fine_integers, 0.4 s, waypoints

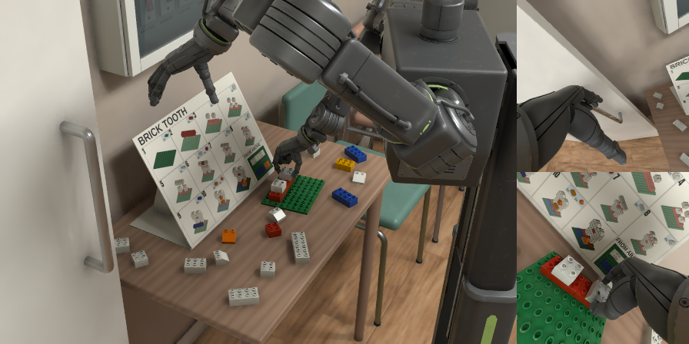R 317 -454 40, 1 0 -100, 96 -29 1, 18, tips 12 18 104, 13 60 105, 6 37 54, -9 36 47, -18 35 43. L 473 52 517, 0 0 -100, -100 0 0, 81, tips 13 10 103, 18 -89 104, 3 -90 105, -11 -90 102, -24 -88 86. Base. Camera 248 1093 1058, 8 -83 -55, -100 -10 0
31657,-45437,4036,25195,18708,80,1805,1195,1801,10401,1250,6006,10485,568,3725,5365,-887,3623,4733,-1849,3526,4277,47258,5214,51685,22221,-22200,-57,8060,1264,1035,10330,1773,-8905,10425,333,-8955,10524,-1053,-9011,10210,-2363,-8791,8572,0,0,0

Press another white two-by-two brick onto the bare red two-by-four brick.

31671,-45197,6239,25039,18928,94,3350,1191,781,10381,1239,7315,10484,568,3725,5865,-887,3523,5033,-1849,3326,4677,47131,5248,51747,22221,-22201,-40,8060,1264,1035,10330,1773,-8905,10425,333,-8955,10524,-1053,-9011,10210,-2363,-8791,8572,-4,-9,0
